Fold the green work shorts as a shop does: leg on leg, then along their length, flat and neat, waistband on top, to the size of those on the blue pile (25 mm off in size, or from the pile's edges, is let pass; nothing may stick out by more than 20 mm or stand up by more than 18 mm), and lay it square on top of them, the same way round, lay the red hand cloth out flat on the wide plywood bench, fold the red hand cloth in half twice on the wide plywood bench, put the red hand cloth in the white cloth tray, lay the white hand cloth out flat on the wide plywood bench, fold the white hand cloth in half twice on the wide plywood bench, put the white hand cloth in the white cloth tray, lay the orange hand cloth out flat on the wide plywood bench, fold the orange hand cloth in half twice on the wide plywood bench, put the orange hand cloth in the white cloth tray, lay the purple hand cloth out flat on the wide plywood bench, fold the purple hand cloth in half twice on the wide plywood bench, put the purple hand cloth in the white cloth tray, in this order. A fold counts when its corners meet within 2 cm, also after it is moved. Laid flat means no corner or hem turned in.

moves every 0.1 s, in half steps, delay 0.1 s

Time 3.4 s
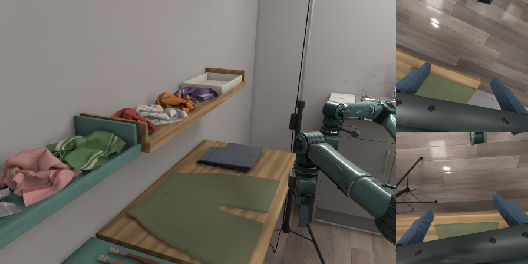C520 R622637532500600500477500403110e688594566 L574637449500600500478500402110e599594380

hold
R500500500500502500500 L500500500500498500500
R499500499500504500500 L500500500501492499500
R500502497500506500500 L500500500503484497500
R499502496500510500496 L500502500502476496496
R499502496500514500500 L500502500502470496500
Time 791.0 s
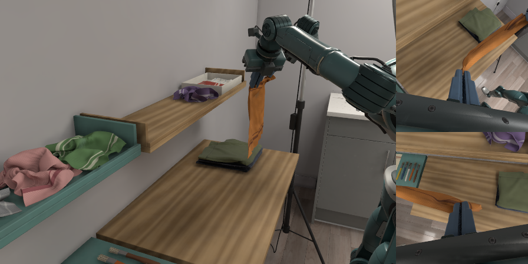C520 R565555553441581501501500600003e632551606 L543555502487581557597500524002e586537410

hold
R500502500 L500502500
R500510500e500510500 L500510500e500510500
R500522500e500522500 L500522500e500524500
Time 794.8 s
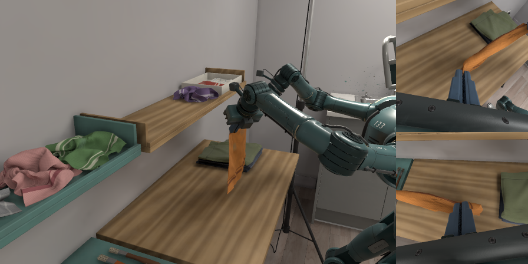C520 R550596566433574504505500600003e634592609 L528596513477574564594500533002e581575417

R456518533501504510500 L454516527510488505500
R455520531501504510500 L454518527511486506500e489502521
R455522531501504513500 L452522525511484506500
R458522531502504514500 L454522524511484506500
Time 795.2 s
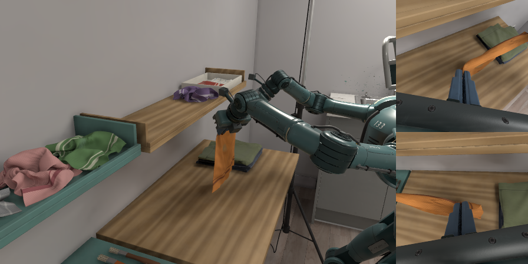C520 R540600573427568506508500600003e634596609 L518600520469568567591500542002e578577423

R459522530502504514500 L454522521511484506500
R459522527501504513500 L455522520511484506500
R462522524501504513500 L457520516511484506500
R464520520502502511500 L460518513510488507500
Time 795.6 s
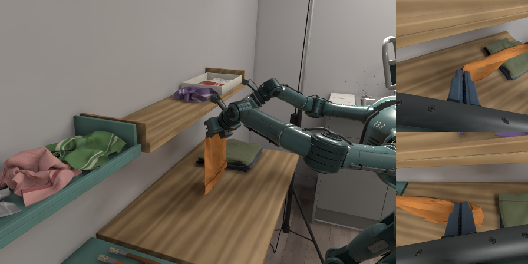C520 R531605578420560508510500599003e634601609 L508605525459560568586500551002e576579427

R465518519503502509500 L461516511508492506500
R465516519501502507500 L461516511507494504500
R468516519500502508500 L463516510507494504500
R474516516501502510500 L470514506508494506500
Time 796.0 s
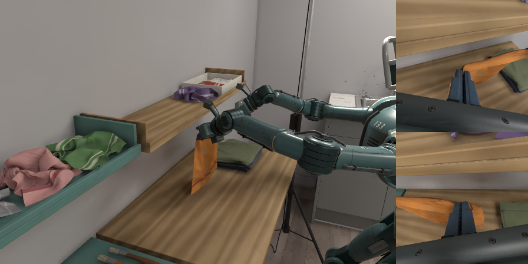C520 R523609582417554509511500599003e633604607 L500609529453554570583500556002e573582432

R480516513503504509500 L476514503508494506500
R488516508503502506500 L483514499
R497516503501502504500 L493514496503496503500
R507516502 L503514492
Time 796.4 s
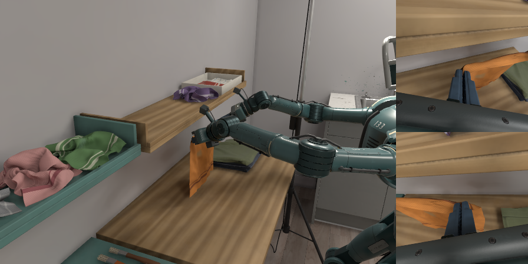C520 R519612584414549510512500599003e633607606 L496612531450549571582500558002e572586434

R513516499499502499500 L509516489499498499500
R517516495 L513518488
R520520495500502497500 L517518486
R524520494502500493500 L522518485494502497500e506492483
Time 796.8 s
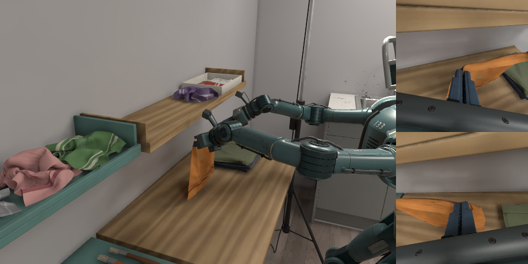C520 R522616582414549510512501599003e634609607 L499616529450549571581500558002e573586432

R530520491499498490500 L525520482490506495500e508492482
R533524488499498490500 L530522480490506495500
R537526487500500489500 L535526479492506494500
R539528486500500489500 L535526479492508494500
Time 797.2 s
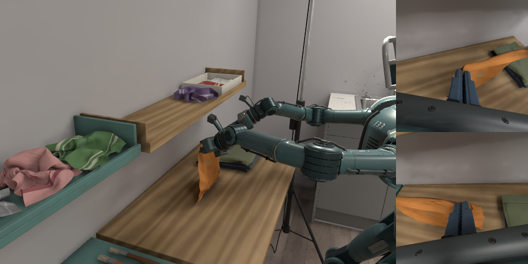C520 R528621580417554509511500599003e637611610 L505621527454555570584500555002e574585428

R539530486499500487500 L536530480489508494500
R539534486499500487500 L536534480489508494500
R539538486499498487500 L537536479489510494500
R540540484499498487500 L539540477489510494500
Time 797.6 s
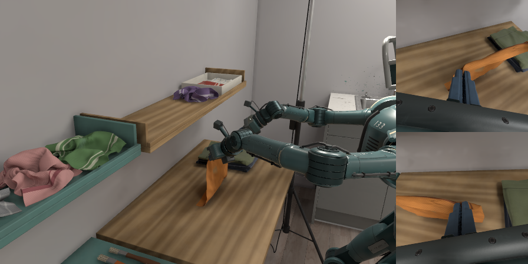C520 R536628576421561508510500600003e639613612 L513628523462562569587500549002e576587424

R540540484499498487500 L539540480489510494500
R542542483499498487500 L540542479489510494500
R542544483500500486500 L540544479489510494500
R542542483499500487500 L539544477487510495500
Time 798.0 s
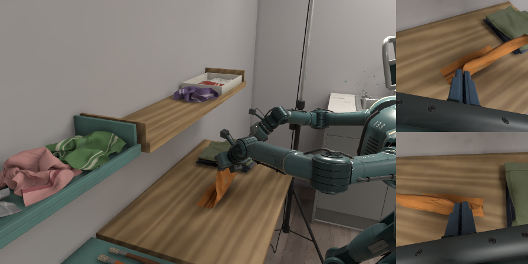C520 R545637572427568506508500600003e642616614 L522637519470568567591500542002e577589420

R540542484499498487500 L539542480487512495500
R540542484500498489500 L539540480489512497500
R540542484500498489500 L539542480490510495500
R539542483500498489500 L542542480492510497500e506504489
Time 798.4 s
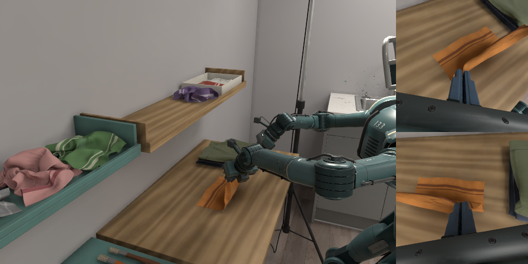C520 R553646568433574504506500600003e645620615 L530646516477574563594500534002e578591417

R539542483500500489500 L539542480490510498500e507498488
R540542484499500490500 L539540480490510498500
R537542484499498490500 L540542482489510497500
R537540484500498489500 L537542481489510497500
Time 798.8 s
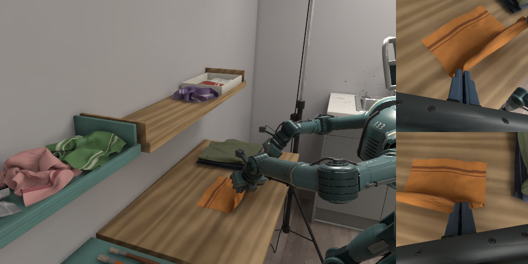C520 R562655565438579503506500600003e647624615 L539655512483578560596501526002e580592414

R537538484500498489500 L537540481489510497500
R533536486500498492500 L536538483492510497500
R533536486500498492500 L533536483492510497500
R533534486499498493500 L533534486493510498500
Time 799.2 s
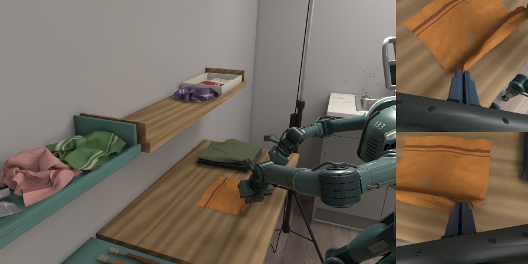C520 R569664561444583502504500600003e649627615 L547664508489583555598500519002e580594413

R533534486500498494500 L533532486494508500500
R530530488500500494500 L530530485494506500500
R527528488500500494500 L529530487494506500500
R526526490500498494500 L526526490496506498500
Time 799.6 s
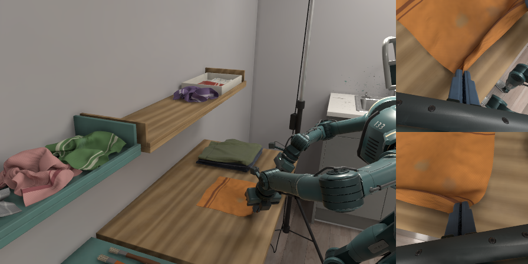C520 R576671558448585501503500600003e652630615 L554671505493585552599500513002e581596412

R522522491 L520522489496504498500
R517518492500498497500 L516518491496502498500
R511514495502500496500 L513514493497502500500
R509508497 L510508496497500500500
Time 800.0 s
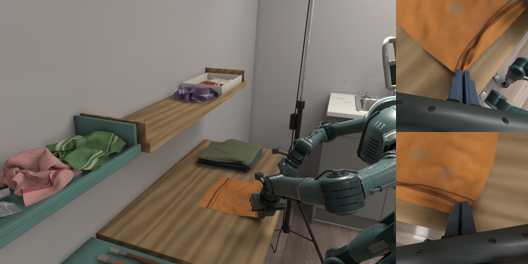C520 R581675556450587501502500600003e653632615 L559676503495587549599500510002e582597411

R504504499500500497500 L503504497497500500500
R503502500499500499500
hold
hold
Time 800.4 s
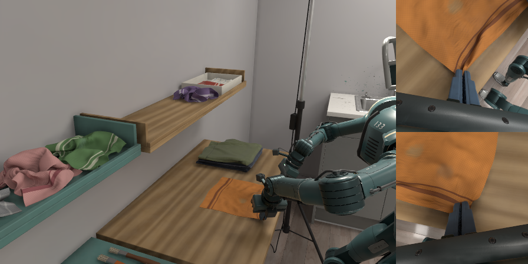C520 R582676556451587501502500600003e653633615 L559677503495587548599500510002e581597411

hold
R500500500500500500504 L500498500500500500510
R500500500500500500507 L501496499500500500509
R500498500 L503494500
R500496500501500499507 L503494500499500501510
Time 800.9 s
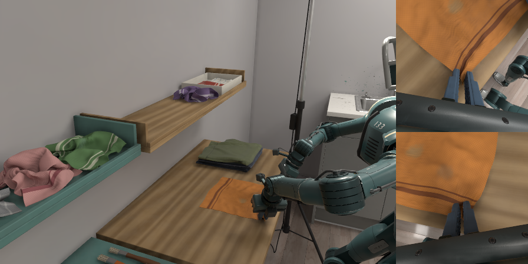C520 R581676556451587501502500600009e653633615 L559676503495587548599500510012e582597411

R500494500 L504492499
R499494499500500500505 L506492497500502500517
R500494500 L504492496
R501492501500500500503 L503490494500502500505
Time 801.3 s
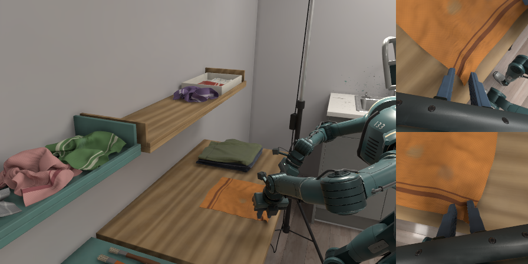C520 R581675556452588501502500600021e653632615 L560675503495588548600500510031e582596410

R503486503501502499500 L502482493500506500500
R503476506500506497503 L496474490497510500500e504484496
R504464510499508496500 L489466488494512500500
R505456514499510496500 L485460487496514498500
